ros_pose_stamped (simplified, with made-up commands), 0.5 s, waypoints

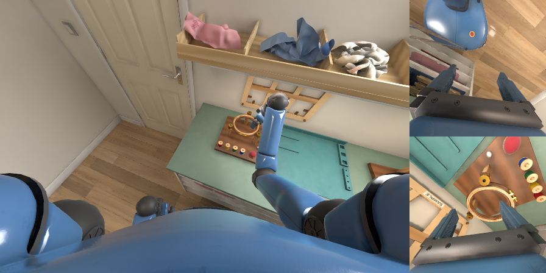R 591 -307 1037, 34 -6 -94, -57 78 -26, 94. L 161 212 841, 0 0 -100, 0 100 0, 94. Base. Camera 100 0 1630, 55 0 -84, 0 -100 0
right_pose: {position: {x: 0.5913, y: -0.3066, z: 1.0371}, orientation: {x: -0.321, y: 0.931, z: -0.085, w: 0.152}}
right_gripper: {position: 0.0940}
left_pose: {position: {x: 0.1610, y: 0.2116, z: 0.8409}, orientation: {x: 0.000, y: -1.000, z: 0.000, w: 0.000}}
left_gripper: {position: 0.0940}
base: {forward: 0.0000, left: 0.0000, turn_left: 0.000}

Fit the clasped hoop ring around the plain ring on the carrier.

finished: true
